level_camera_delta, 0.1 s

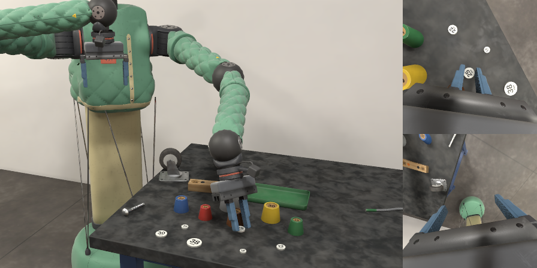R -290 272 1325, 0 100 0, -95 0 -32, 110. L 111 576 1003, 20 90 -37, -88 0 -48, 24. Camera 609, 0 31 95, 100 -1 0

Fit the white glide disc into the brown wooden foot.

R500500500500500500500 L500469508503500501495
